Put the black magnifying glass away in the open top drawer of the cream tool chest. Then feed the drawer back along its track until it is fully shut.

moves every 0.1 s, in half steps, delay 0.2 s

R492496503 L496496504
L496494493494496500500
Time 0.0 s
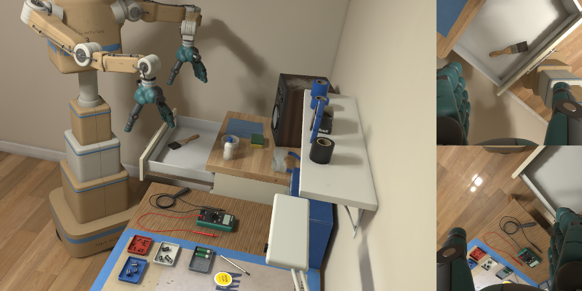C531 R448718653500600500584500554156t500404681i543593684m514593684r486593684l457593684e376660695 L482710770499600500416499446157t500597680i543407683m514407683r486407683l457407683e480647852

R490496502 L496492477489490500500
R487496499 L496490461482484502500
R487496496500502500500 L497488448476478502500
R484496493 L497486442473476505500
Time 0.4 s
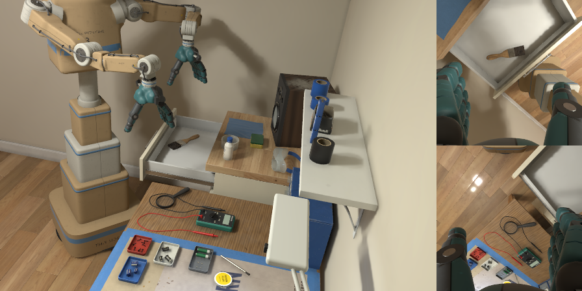C531 R448718653500600500584500554156t500404681i543593684m514593684r486593684l457593684e375660694 L481710764499600492420494441157t500597680i543407683m514407683r486407683l457407683e480647852

R481496491499504499500 L498482438471474508500
R478496488 L499476436471474508500
R478496485500504500500 L501472438471476508500
R478496482500504500500 L501470438469476509500
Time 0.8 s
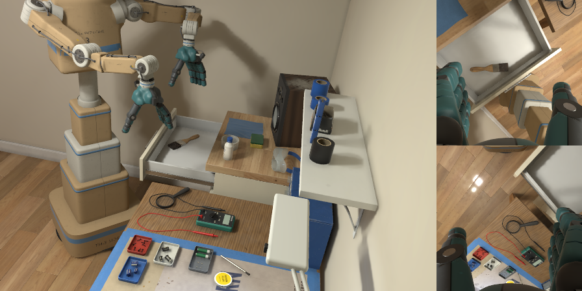C531 R446718650500600499585500552156t500404681i543593684m514593684r486593684l457593684e374661693 L482707750497596472433477429157t500597680i543407683m514407683r486407683l457407683e481649851

R475496480500504500500 L502466439471476511500
R472496477500506500500 L505462442471476511500
R469496474500506500500 L508460442469478512500
R467496471500506500500 L510456443469478515500
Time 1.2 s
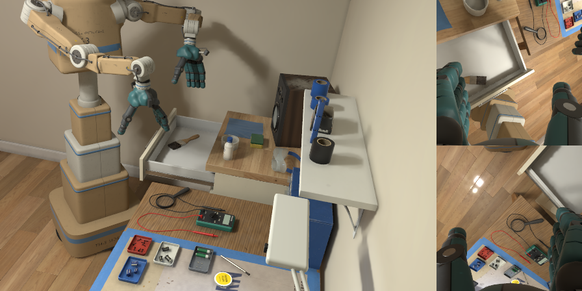C531 R441718643500600500588500548156t500404681i543593684m514593684r486593684l457593684e372661690 L483699734496586449452454425157t500597680i543407683m514407683r486407683l457407683e481650850

R465496470500508500500 L508452445469478515500
R465496470500508500500 L510450449471480514500
R461496469499508499500 L513446449469480515500
R459496467499508499500 L514442450469480518500
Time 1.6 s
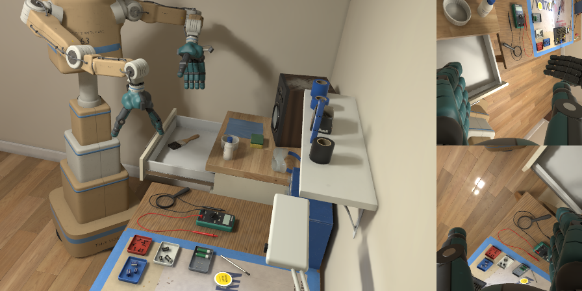C531 R436718636500600500590500544156t500404681i543593684m514593684r486593684l457593684e369660686 L486691722496575433468436430157t500597680i543407683m514407683r486407683l457407683e482651849

R458498466500508500500 L514440453469482518500
R456496465500508500500 L516438457469482518500
R455496463500508500500 L516438460469484518500
R454496465500510500500 L519434463471484519500
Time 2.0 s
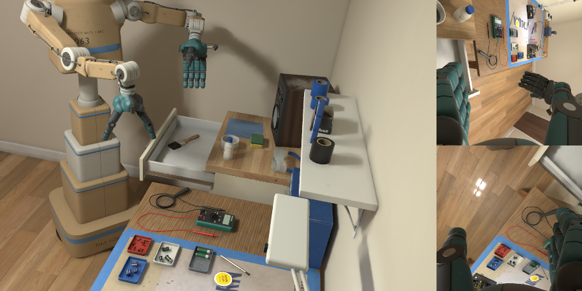C531 R427718627500600500593500537156t500404681i543593684m514593684r486593684l457593684e364662682 L490676710497555417490417445157t500597680i543407683m514407683r486407683l457407683e482654847

R452496463500510500500 L520432464471484519500
R451496465500510500500 L520430467468486519500
R449496466500510500500 L522428471468486519500
R447496466499510499500 L523428475470488521500
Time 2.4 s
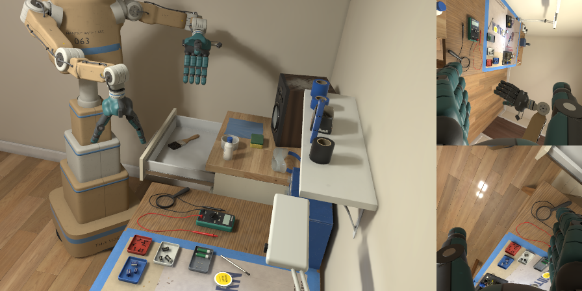C531 R419718619500600500595500531156t500404681i543593684m514593684r486593684l457593684e359661677 L495664702500538408507408462157t500597680i543407683m514407683r486407683l457407683e483656844

R448496468499510499500 L523426478470490521500
R448498468500510500500 L523426481470490521500
R448496468500510500500 L526426484468490522500
R448494470500508500500 L526426486468490522500
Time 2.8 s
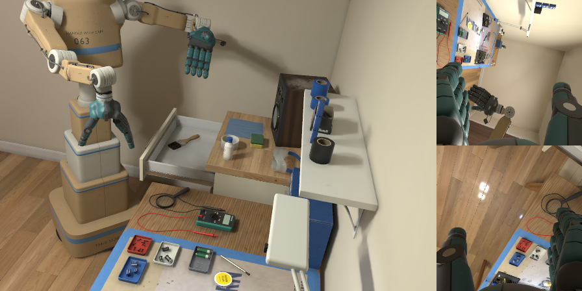C531 R409718610500600500597500524156t500404681i543593684m514593684r486593684l457593684e353662672 L501648696503517401525404484157t500597680i543407683m514407683r486407683l457407683e484659840

R447496472500508500500 L525424491468492522500
R448496473500510500500 L521422492467496521500
R450496475500510500500 L518422495467498521500
R450496477499508501500 L514422500467500521500
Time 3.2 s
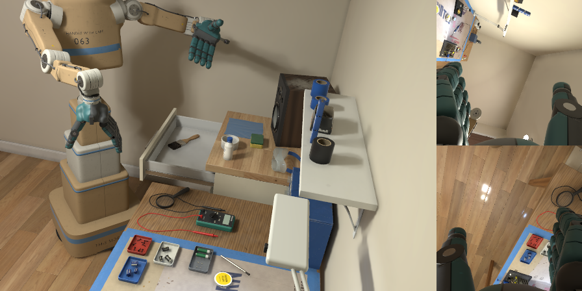C531 R399718603500600500599500517156t500404681i543593684m514593684r486593684l457593684e347662668 L508631693507494400542410508157t500597680i543407683m514407683r486407683l457407683e485662836

R451498479499508501500 L516422504467502518500
R453498480500508500500 L520424505465502519500
R454496482500508500500 L527428509467500521500
R457496484499508499500 L536434512468496522500
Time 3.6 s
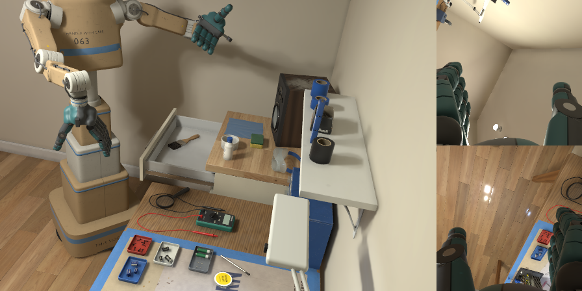C531 R389718597500600500599500510156t500404681i543593684m514593684r486593684l457593684e342661665 L513615693508471405556422529157t500597680i543407683m514407683r486407683l457407683e485664830

R457496487499506499500 L546440513470494524500
R463496490500506500500 L548454513475492523500
R471496492 L547468511479492522500
R474496495500504500500 L550478511484492523500
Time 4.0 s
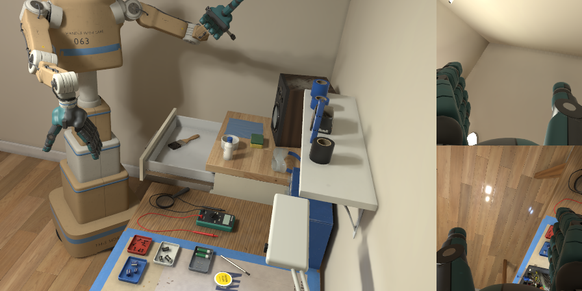C531 R381718592500600500600500505156t500404681i543593684m514593684r486593684l457593684e337662663 L523602695519454413567441545157t500597680i543407683m514407683r486407683l457407683e486667824

R476498496500504500500 L551488507488492524500
R473498497500504500500e503480494 L551496501494490527500e497514459
R473494497 L552502497495490531500
R473502499500504500500 L566514491497492541500
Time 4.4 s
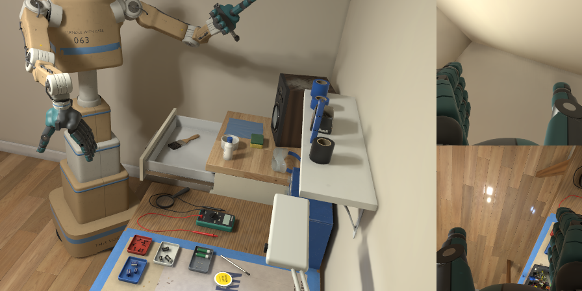C531 R377717590500600499600500503156t500404681i543593684m514593684r486593684l457593684e335660662 L534599695531450419573458554157t500597680i543407683m514407683r486407683l457407683e486668819

R481492496 L570516481499494545500
R482498499500502500500 L562534475501496545500
R484498502500502500500 L545532476500498541500
R489494503 L538528480498498540500
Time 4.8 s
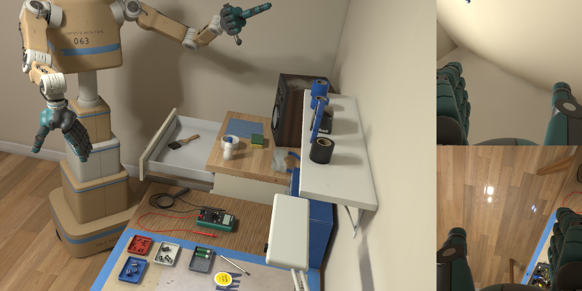C531 R374718588500600500600500501156t500404681i543593684m514593684r486593684l457593684e332662662 L549604691547461421580481557157t500597680i543407683m514407683r486407683l457407683e486670809

R490496505 L535526481496496540500
R492496506 L533524479494496538500
L530526476493496537500
L526528475494496538500
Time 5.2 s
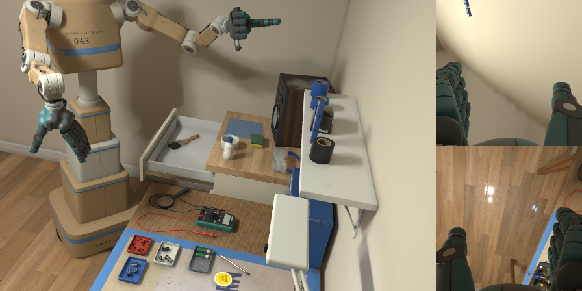C531 R372718588500600499600500500156t500404681i543593684m514593684r486593684l457593684e332662661 L558611686559474423581508559157t500597680i543407683m514407683r486407683l457407683e486670800

L520528472494496538500
L515528470494496536500
L510530469495496537500
L503530465494496538500
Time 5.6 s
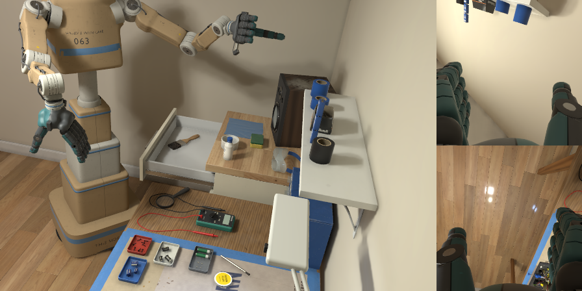C531 R373718588500600499600500500156t500404681i543593684m514593684r486593684l457593684e332662662 L565620678567490426572536560157t500597680i543407683m514407683r486407683l457407683e484669790

L497530462494496538500
L492532459495496537500
L486532457497498538500
L480532454497498538500
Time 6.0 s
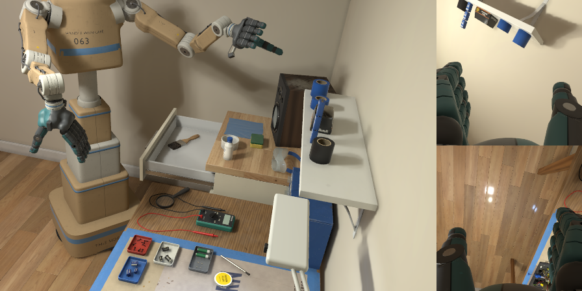C531 R372718588500600499600500500156t500404681i543593684m514593684r486593684l457593684e332662662 L566627670569505428558555560157t500597680i543407683m514407683r486407683l457407683e482667778

L472530451497498538500
L463530449497498538500
L455528449500498538500
L447528448503498538500
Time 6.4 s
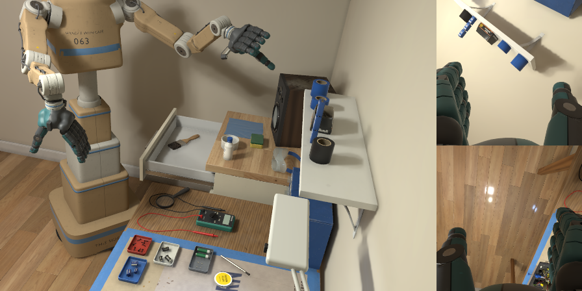C531 R373718588500600499600500500156t500404681i543593684m514593684r486593684l457593684e332662662 L560636657565525429536573559157t500597680i543407683m514407683r486407683l457407683e478663766

L439526445503500538500
L429526444503500538500
L420524444505498538500
L413522446507498537500
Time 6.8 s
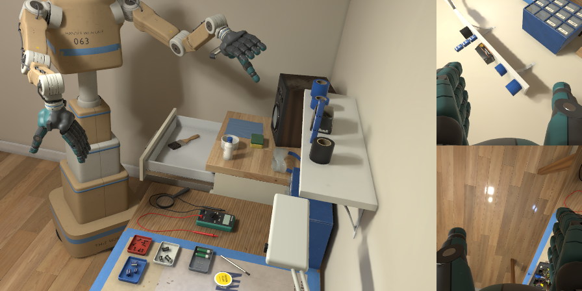C531 R372718588500600500600500500156t500404681i543593684m514593684r486593684l457593684e331662662 L549643646557542430516579560157t500597680i543407683m514407683r486407683l457407683e473657754

L405518449507500537500
L400514455510500534500
L397510461512500531500
L396510465512500528500
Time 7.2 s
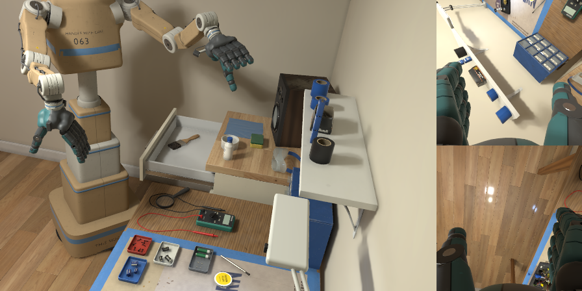C531 R372718588500600500600500500156t500404681i543593684m514593684r486593684l457593684e331662662 L529648634544560433494576564157t500597680i543407683m514407683r486407683l457407683e465649743

L396508471512500528500
L393504476514500526500
L392502484515500522500
L388502491516498521500
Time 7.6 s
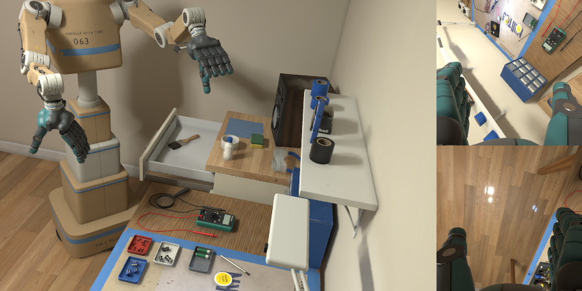C531 R372718588500600500600500500156t500404681i543593684m514593684r486593684l457593684e331662662 L507651626531574440478567571157t500597680i543407683m514407683r486407683l457407683e456640734

L391500496518498519500
L395496500517500516500
L410498506517500514500
L424498508514500511500
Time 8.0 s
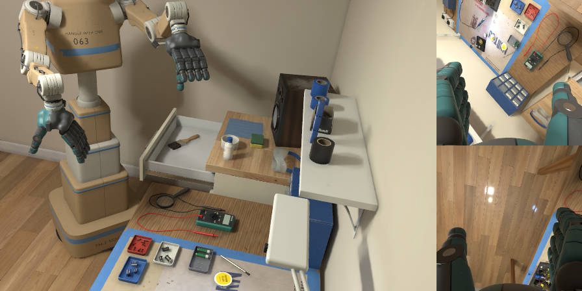C531 R372718588500600500600500500156t500404681i543593684m514593684r486593684l457593684e331662662 L483651623520585451468553578157t500597680i543407683m514407683r486407683l457407683e445632727

L444498513509500508500
L471498514504500504500
hold
hold
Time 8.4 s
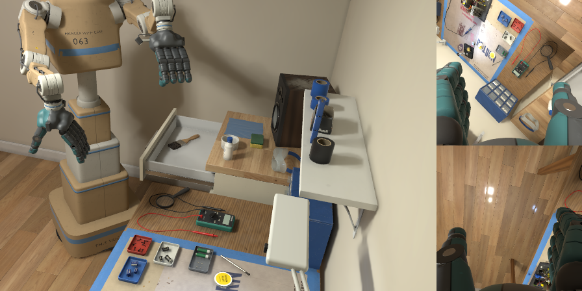C531 R372718588500600500600500500156t500404681i543593684m514593684r486593684l457593684e332662662 L471651622516589458465545582157t500597680i543407683m514407683r486407683l457407683e439627724

hold
R496496510 L496500513
R496502510e515480495 L496506513e493486499
R497512509e518488495 L498516511e491492497
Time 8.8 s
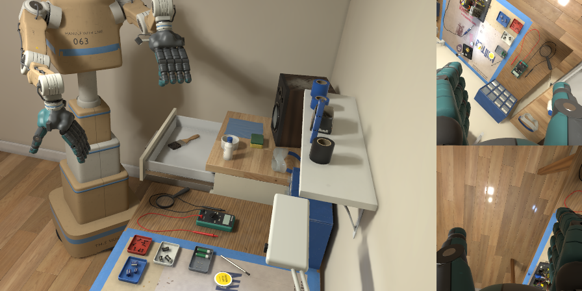C531 R372718588500600500600500500156t500404681i543593684m514593684r486593684l457593684e331663662 L471652622516589458465545582157t500597680i543407683m514407683r486407683l457407683e439627724

R497522509e518500495 L498524511e491500497
R497530509e517508497 L498534511e493512499
R497538509e517512497 L498540511e494522497
R499538510e517512497 L498542511e494522497
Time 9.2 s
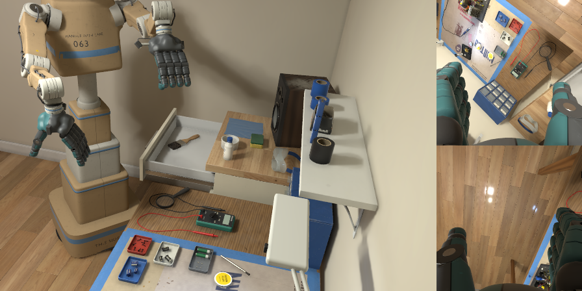C531 R372725588500600500600500500156t500404681i543593684m514593684r486593684l457593684e331668662 L471658622516589458465545582157t500597680i543407683m514407683r486407683l457407683e439632724

R499532510e517510497 L498534511e493512499
R499524507e515508495 L498528511e491506497
R497528509e515510495 L498530511e491510497
R497530509e515510495 L498534511e494512497
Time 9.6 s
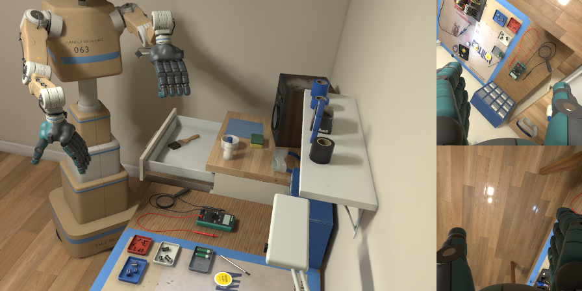C531 R372732588500600500600500500156t500404681i543593684m514593684r486593684l457593684e332675662 L471665622516589458465545582157t500597680i543407683m514407683r486407683l457407683e440641724

R499530510e517510497 L498534511e494512497
R499526510e515508495 L499530510e494510497
R497524509e515506495 L499528510e493506496
R497522509e517506494 L496526510e493506496
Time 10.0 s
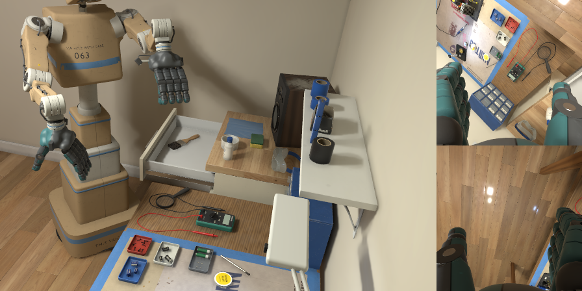C531 R372740588500600500600500500156t500404681i543593684m514593684r486593684l457593684e331683662 L471673622516589458465545582157t500597680i543407683m514407683r486407683l457407683e440649724

R499522507e517506494 L496526510e493508496
R499528507e517510494 L497530509e494510497
R497528509e515512495 L499530510e494512497
R497526509e515512495 L499528510e494510497
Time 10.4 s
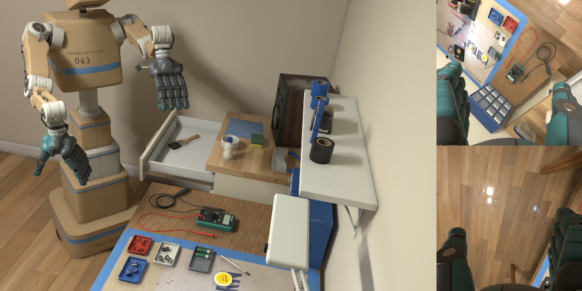C531 R372747588500600500600500500156t500404681i543593684m514593684r486593684l457593684e331690661 L471681622516589458465545582157t500597680i543407683m514407683r486407683l457407683e440656724

R499528507e515512495 L499530510e494512497
R497528509e515514495 L499532510e494514497
R499528507e515512495 L497532509e494514497
R499526507e515512495 L497530509e494512497
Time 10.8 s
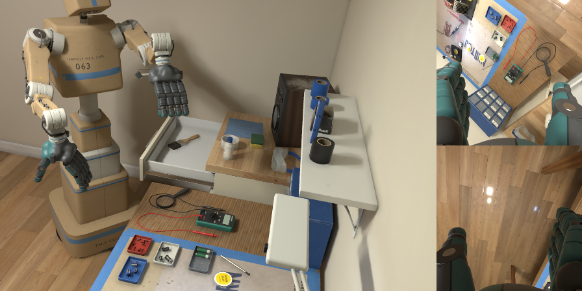C531 R372753588500600500600500500156t500404681i543593684m514593684r486593684l457593684e331698661 L471687622516589458465545582157t500597680i543407683m514407683r486407683l457407683e440664724

R500528508e515514495 L497532509e496514496
R499530507e515516495 L499530510e496516496
R497530509e514516494 L499532510e497518494
R499526507e514514494 L497530509e496516496
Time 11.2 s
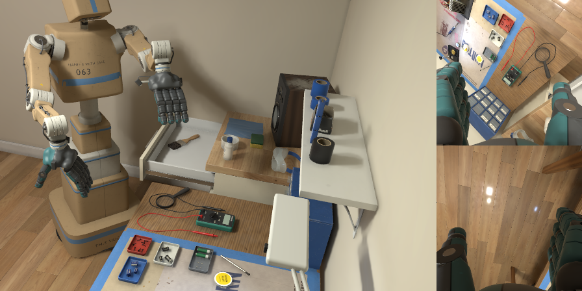C531 R372761588500600500600500500156t500404681i543593684m514593684r486593684l457593684e331706661 L471694623516589458465545582157t500597680i543407683m514407683r486407683l457407683e441672723

R499526507e514514494 L497530509e496514496
R499526507e514514494 L497528509e496512496
R499526507e514514494 L499528507e496512496
R499526507e514516494 L499526507e497514494
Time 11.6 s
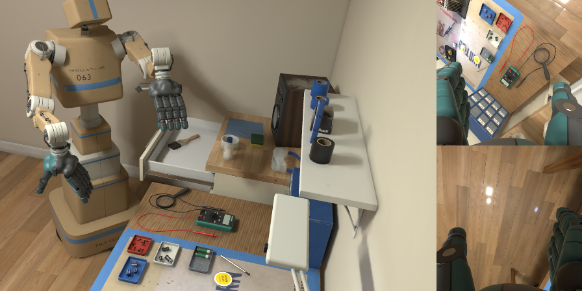C531 R372769588500600500600500500156t500404681i543593684m514593684r486593684l457593684e331714661 L471702623516589458465545582157t500597680i543407683m514407683r486407683l457407683e441680723

R499528507e514518494 L499528507e497518494
R499526507e514518494 L499530507e497518494
R500524506e514516494 L499528507e497516494
R500520506e513516493 L499522507e497512494
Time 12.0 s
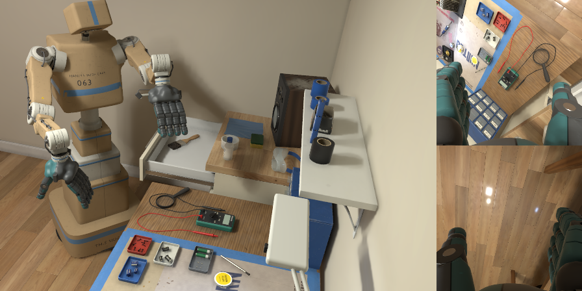C531 R372775588500600500600500500156t500404681i543593684m514593684r486593684l457593684e330722660 L471708622516589458465545582157t500597680i543407683m514407683r486407683l457407683e442688722

R499510507e513512493 L499512507e497504494
R497500506e514498491
L499496510
hold
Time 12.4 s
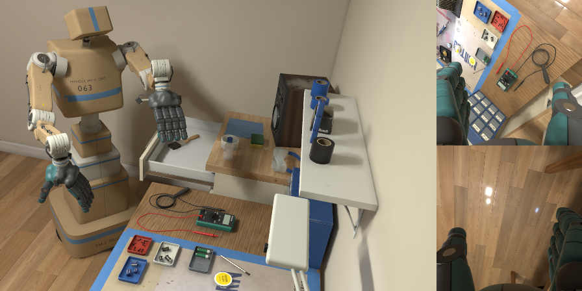C531 R372778588500600500600500500156t500404681i543593684m514593684r486593684l457593684e330728660 L471712622516589458465545582157t500597680i543407683m514407683r486407683l457407683e442692722

hold
hold
hold
R500502506 L497504506
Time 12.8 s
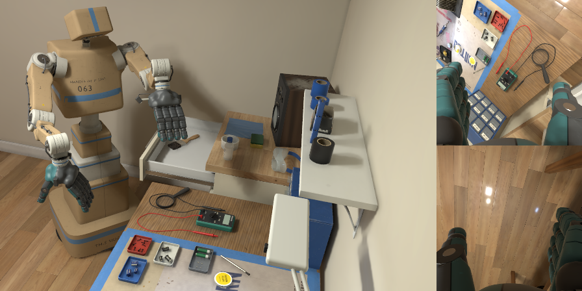C531 R372778588500600500600500500156t500404681i543593684m514593684r486593684l457593684e330728660 L471712623516589458465545582157t500597680i543407683m514407683r486407683l457407683e442692722

R500510506e515496495 L497512506e496500496
R499522507e514512494 L499524507e498514496
R497532506e511522494 L500536506e500524494
R499538504e513524495 L500540506e500530494
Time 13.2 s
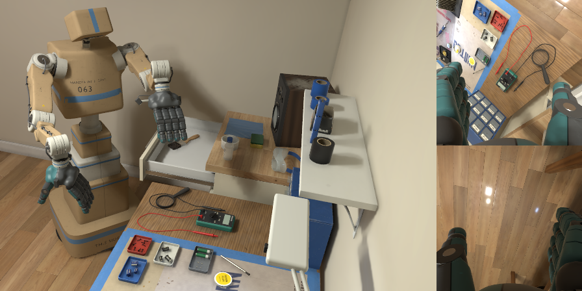C531 R372781588500600500600500500156t500404681i543593684m514593684r486593684l457593684e330731660 L471715623516589458465545582157t500597680i543407683m514407683r486407683l457407683e442696722

R499540504e513526495 L500542506e500532494
R500536506500500500500e514526494 L500536506e500530494
R500532506e513528493 L499534507e500528494
R499532504e513530493 L499534507e501528493
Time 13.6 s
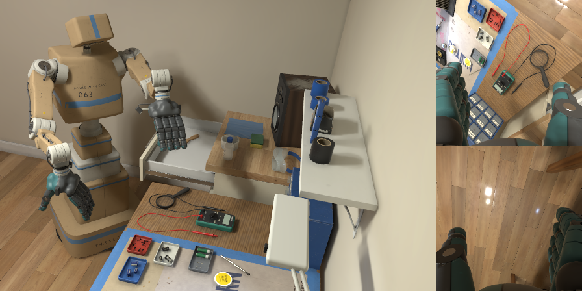C531 R372792588500600500600500500156t500404681i543593684m514593684r486593684l457593684e330740659 L471725622516589458465545582157t500597680i543407683m514407683r486407683l457407683e443706721

R497534506e510532493 L499538504e501530493
R497534506e510532493 L499536504e500528492
R499534504e513530493 L500534506e501528493
R502532504e513528493 L500532506e501528493
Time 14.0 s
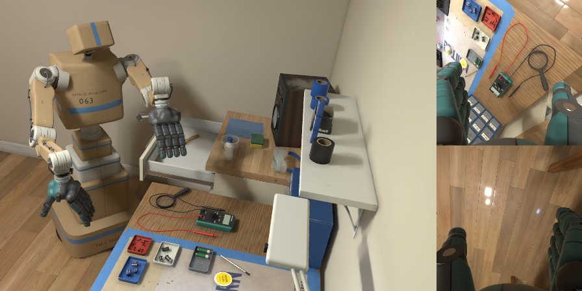C531 R372800588500600500600500500156t500404681i543593684m514593684r486593684l457593684e329750658 L471734622516589458465545582157t500597680i543407683m514407683r486407683l457407683e444717720

R500532506e513530493 L500534506e501530493
R500530506e511530491 L500532506e501528493
R499532504e511530491 L500532506e503528491
R499532504e511530491 L499534504e503530491
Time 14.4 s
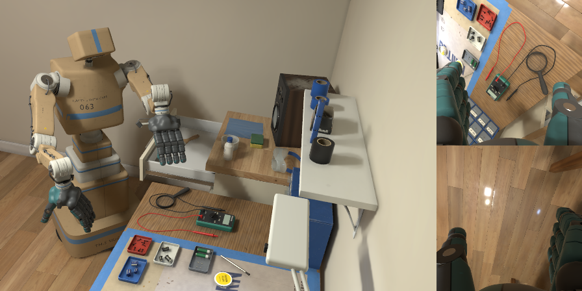C531 R372807588500600500600500500156t500404681i543593684m514593684r486593684l457593684e329760658 L471741622516589458465545582157t500597680i543407683m514407683r486407683l457407683e445726719

R499530504e511530491 L499532504e503528491
R499530504e511530491 L500532506501500501500e503528491
R499530504e511532491 L500530506e503528491
R499532504e511534491 L500532503e503534491
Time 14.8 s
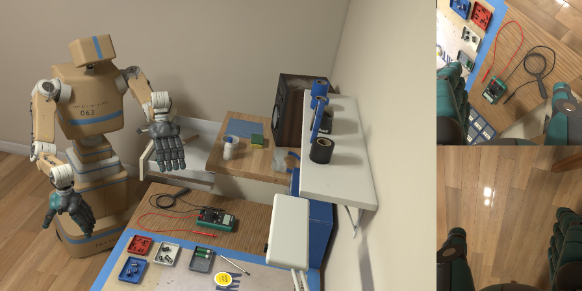C531 R372815588500600500600500500156t500404681i543593684m514593684r486593684l457593684e328769657 L471749622515589458465545582157t500597680i543407683m514407683r486407683l457407683e446736718

R500534503e511536491 L500536503e503538491
R500536503e511536491 L499538504e504540490
R502534504e511538491 L499536504e504542490
R499534504e510540490 L499534504e504540490
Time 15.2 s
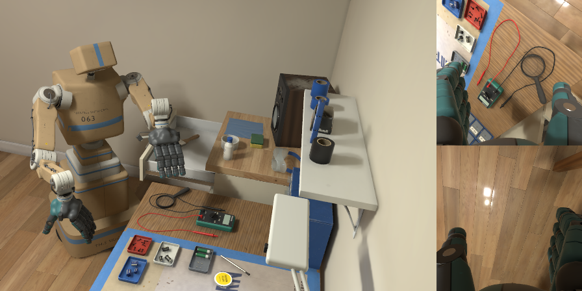C531 R372823588500600500600500500156t500404681i543593684m514593684r486593684l457593684e328779656 L471757622515589458465545582157t500597680i543407683m514407683r486407683l457407683e447746716

R499532504e510540490 L502534504e504540490
R499534504e508540491 L500534506e504542490
R500534503e510540490 L499534504e504542490
R500532503e508540488 L499532504e505542489
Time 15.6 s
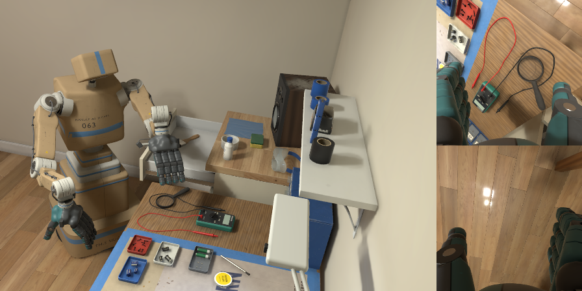C531 R372832588500600500600500500156t500404681i543593684m514593684r486593684l457593684e327790654 L471766623515589458465545582157t500597680i543407683m514407683r486407683l457407683e449757715

R500524503e508538488 L499526504e505538489
R500516503e508530488 L499516504499500499500e504528490
R500506503e510514493 L499506504e501514493
R500496503 L500498506
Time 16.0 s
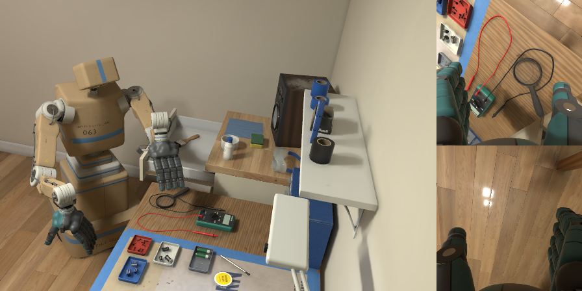C531 R372838588500600500600500500156t500404681i543593684m514593684r486593684l457593684e326800652 L471772623516589457465546582157t500597680i543407683m514407683r486407683l457407683e450766713

hold
hold
hold
hold
